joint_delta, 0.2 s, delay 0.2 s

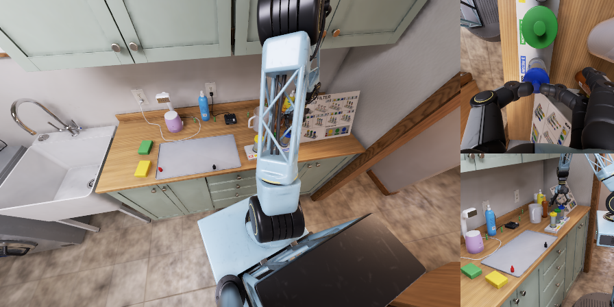R joints 17 31 -38 115 27 43 -60, 455 -425 1055, -1 -1 -100, 98 -19 0, 10, tips 0 -19 158, 30 94 176, 0 14 160, -30 94 177. Torso joints 592. Camera 6 173 1733, 53 -24 -81, -41 -91 0

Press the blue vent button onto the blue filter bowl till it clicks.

R509512511501510488492490t500514492i500501500m500480488r500502499
